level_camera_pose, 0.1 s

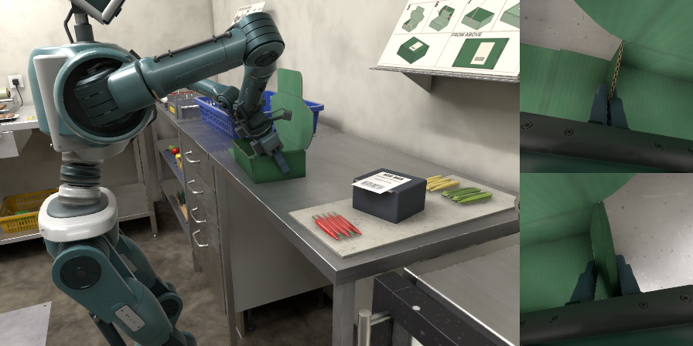R 50 364 1099, 44 88 16, 30 2 -95, 29. L -4 367 1313, 47 87 15, 30 0 -96, 2. Base. Camera 402, -1 33 94, 100 4 0
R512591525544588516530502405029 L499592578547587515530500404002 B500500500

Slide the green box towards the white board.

R513592523544589514529501404024 L499594579546588515531501405000
